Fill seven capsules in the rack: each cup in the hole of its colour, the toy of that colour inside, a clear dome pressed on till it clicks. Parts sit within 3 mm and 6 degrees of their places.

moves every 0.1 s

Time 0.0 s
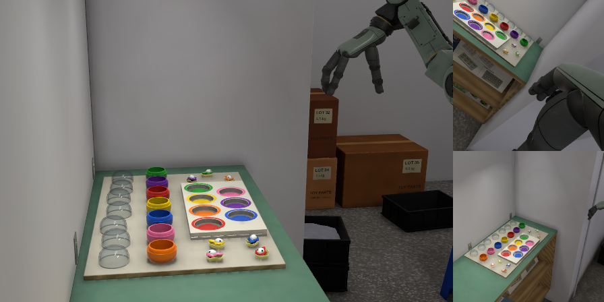C516 R585567630500600500401500484115t519487648i527625649m505626650r484626645e638554570

hold
hold
Ri501500500m501500500r500488501
Ri502500500m502500500r500451492
Ri503500500m502500500r502430465
Rm502500500r503441438
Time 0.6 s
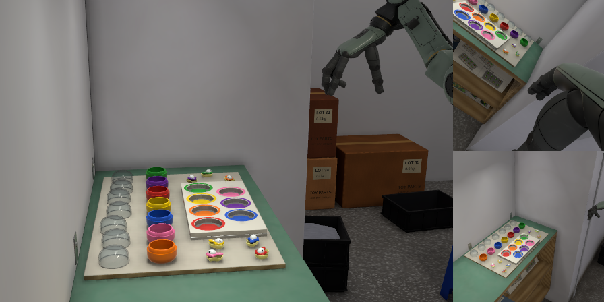C516 R585567630500600500401500484115t519487648i530625649m507626650r484562623e638554570

Rr504473445
hold
Rr500500491
Ri500499500
R500500493t500504501i500494501m500496500
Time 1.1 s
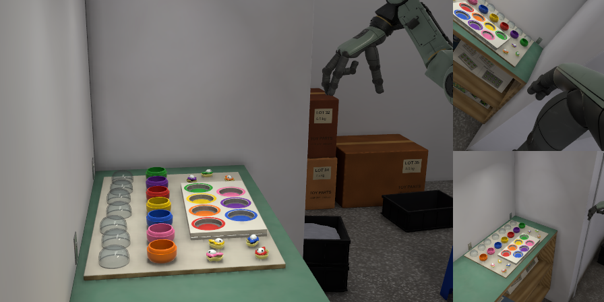C516 R585567630500600500401500484115t519487647i530624649m508626650r487548580e638554570

R501500483t500507501i500491501m500493500
R500500472t500510501i500489500m500490500
R498501464t500510500i500490500m500489500
R492502460t500510500i500490500m500489500
R484504461t500510500i500490500m500489500
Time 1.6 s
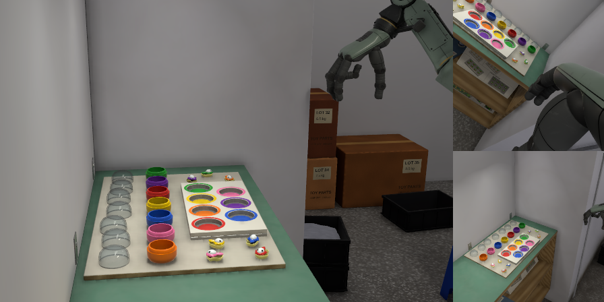C516 R583567612500600501401500484087t520502649i530607650m508610650r487548580e642556557

R476506463t500511500i500489500m500490500
R469507466t500511500i500489500m500489500
R463508469t500511500i501495500m500489500
R459508472t500503500i500496500m500495500
R457508474t500503500i500498500m500496500
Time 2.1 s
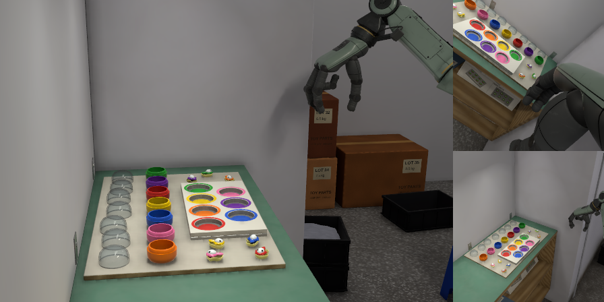C516 R567571595501600500401501484061t520516649i531596650m508595650r487548580e645556550

R456509476t500498500i500499500m500499500
R455509477t500506499i500497499m500496499r500500499
R455509478t500501500i500499500m500499500r499500500
R455509478t500503500i500498500m500498500r499500500
R456509478i500501500m500501500r500500501
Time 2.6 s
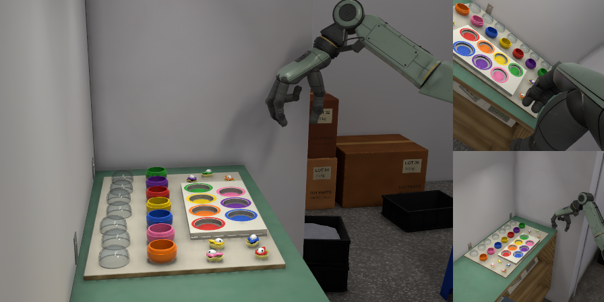C516 R540577581501600500401501484055t520518649i531593650m508593650r486548579e639556554

R462507480t500501500
R470505485i500501500
R482503491
R493501497
hold
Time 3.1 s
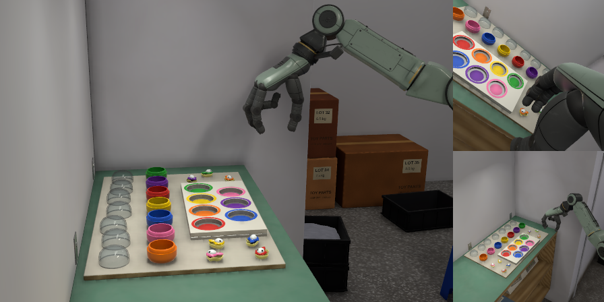C516 R529579575501600500401501484056t520519649i531594650m508594649r487548580e632555556

hold
hold
B504500503
B514500512
B528501523
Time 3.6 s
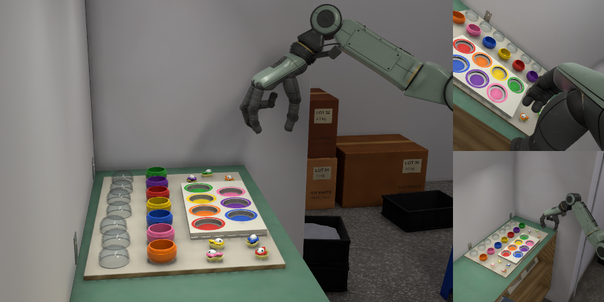C516 R527579573500600500402500482056t520519649i531594650m508594649r487548580e629555555

R496502498 B539501533
B547502538
B550502541
B548502539
B542501535
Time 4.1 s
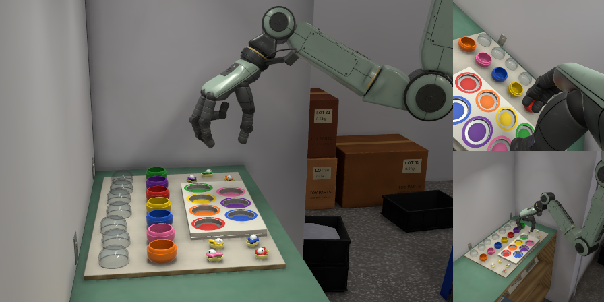C516 R498579544500600500406500467056t520519649i531594650m508594649r487548580e605555544

B533501527
B521500517
R502499502
hold
hold
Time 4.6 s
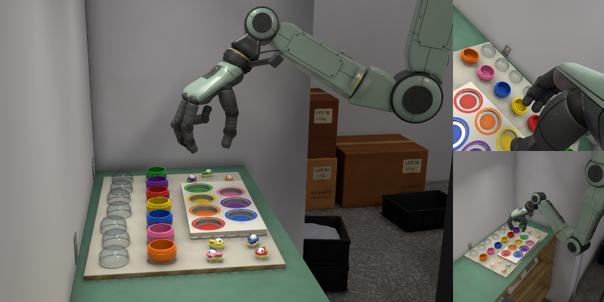C516 R492579536500600500407500463056t520519649i531594650m508594649r487548580e596555539

hold
hold
R492506498500499500500t500499500i500501500m500501500
R486512498500498500500t500498500i500502500m500502500
R480518497500495500500
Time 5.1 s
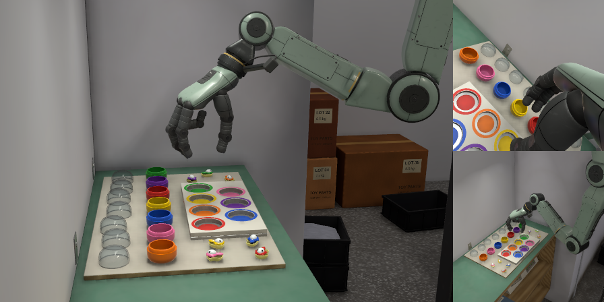C516 R488583535500600500408500461058t520518649i531595650m508595649r487548580e595555540

R473523496500492500500i500501500
R468526495500490500500
R466528494500490500500
R468527494500490501500
R471525495500491501500
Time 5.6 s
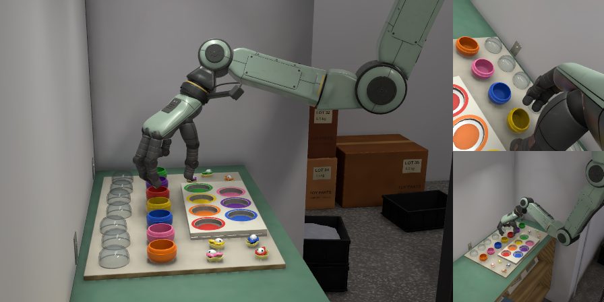C516 R471598532501600500417501444059t520517649i531595650m508596649r487548580e579551541

R477519496500494501500
R483513497500497501500
R491507498
hold
R500499500500500501500
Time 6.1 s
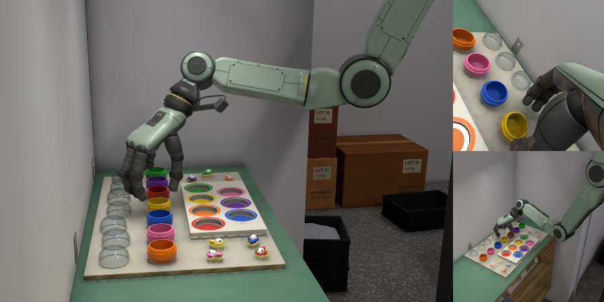C516 R465603531501600500420501441059t520517649i531595650m508596649r487548580e571548542

hold
R501501500
R502508499500500501500
R503514498
R503515498500499501500
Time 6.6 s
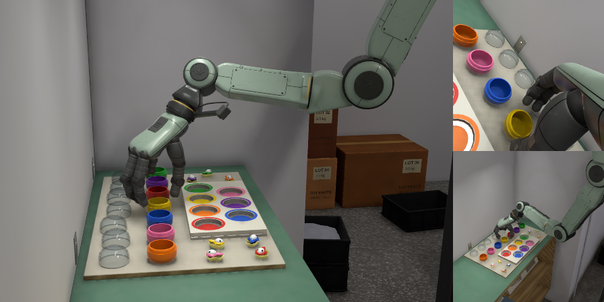C516 R465607530500600500420500440059t520517649i531595650m508596649r487548580e572549542

R502513499
R501507500
R500502500
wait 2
Rt500502500i500498500m500499500
Rt500505500i500495500m500496500
Rt500505500
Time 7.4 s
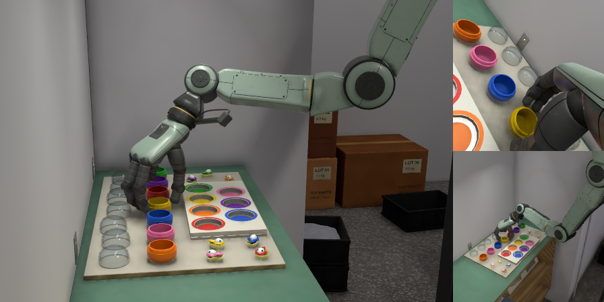C516 R466609530499600500420499440056t520519649i531593650m508594649r487548580e573549542

Rt500505500i500495500m500496500
Rt500504500i500495500m500496500
Ri500495500m500496500
Rt500499500i500501500m500496500
Ri500501500m500496500
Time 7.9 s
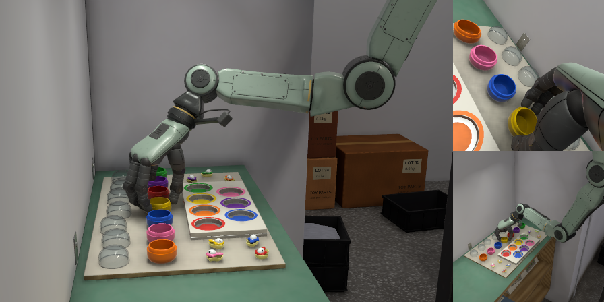C516 R466609530499600500420499440047t520522649i531588650m508588650r487548580e573549542

Rt500503500i500498500m501500500
Rt500509499i500495500m500499500r500500497
Rt501514498i499493499m500497499r500500496
Rt501514498i499493499m500495499
R501499500i499492498m500493498r500500496
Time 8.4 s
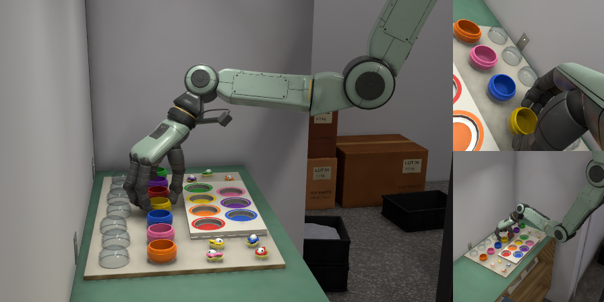C516 R466609530499600500420499440044t519524649i531587650m508588650r487548577e573549542

R503494502t501513498
R507490504r500500497
R517489509r500501497
R527492514
R533496518r500501497
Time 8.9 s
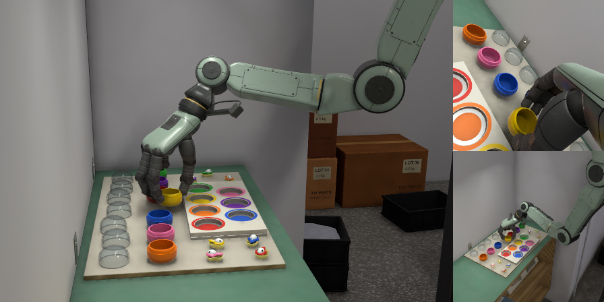C516 R473605534499600500420499440043t519524649i531586650m508587649r487549572e580551542

R535500519
R530504516r500501497
R522507512
R513508507
R506507503r500501499
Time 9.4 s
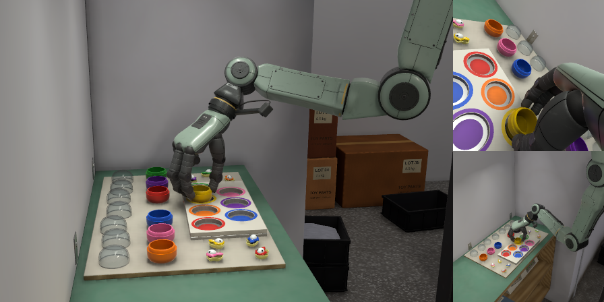C516 R487606542499600500420499440043t519524649i531586650m508587649r486550568e592554542

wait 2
R500501500
hold
Rt501510498i500495499m500496499
Rt500503500i500498500m500499500
R500500500t500499500i500501500m500501500
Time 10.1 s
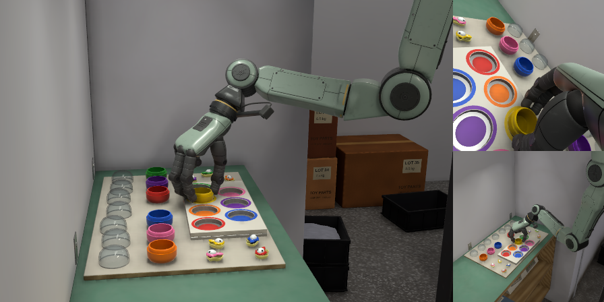C516 R487608542499600500420499440044t519524649i531587650m508587649r486551567e592554542

hold
Rt500499500i500501500m500501500
Ri500501500m500501500
Rt500497500i500503500m500503500
Rt500493500i500507500m500507500r500499503
Rt500494500i500506500m500506500r500497507
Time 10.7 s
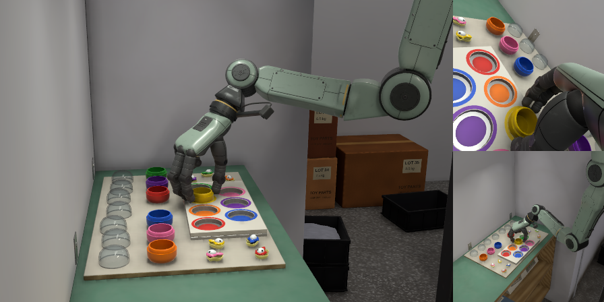C516 R487608542499600500420499440057t519518649i531593650m508594650r487551569e592554542

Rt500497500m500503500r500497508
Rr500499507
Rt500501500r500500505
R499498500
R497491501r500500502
